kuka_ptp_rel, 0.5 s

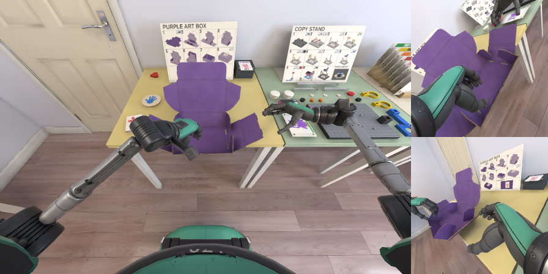R joints 35 43 -16 63 118 -78 -29, 530 -271 866, -27 81 -53, 88 43 20, 84, tips 15 -3 124, 21 97 126, 4 97 125, -13 97 122, -28 96 106. L joints 25 36 -39 130 24 -73 24, 435 47 857, 12 -7 -99, -84 52 -14, 39, tips 15 -20 124, 21 -73 126, 4 -74 125, -13 -74 122, -27 -76 110. Torso joints 235. Base. Head 0 45. Camera 138 0 1278, 61 0 -80, 0 -100 0

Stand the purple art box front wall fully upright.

R: PTP_REL {A1 -0.18, A2 -4.56, A3 1.59, A4 -8.10, A5 4.83, A6 1.72, A7 9.77}
R: GRIP(83.9)
L: PTP_REL {A1 -8.36, A2 -7.02, A3 -6.48, A4 5.71, A5 -28.36, A6 -10.98, A7 19.44}
L: GRIP(38.8)
